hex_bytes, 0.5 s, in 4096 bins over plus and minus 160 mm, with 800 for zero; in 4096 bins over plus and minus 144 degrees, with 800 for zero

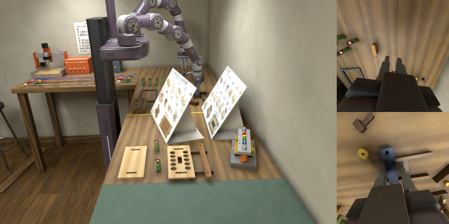R 181 598 1774, 0 100 0, 2 0 -100, 43. L 108 480 2068, 0 100 0, 97 0 -25, 21. Base. Camera 1488, -1 39 92, 100 3 0

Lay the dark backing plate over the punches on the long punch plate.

8047FE73D7FF7FE800D4A800800800800800800C7D800800800
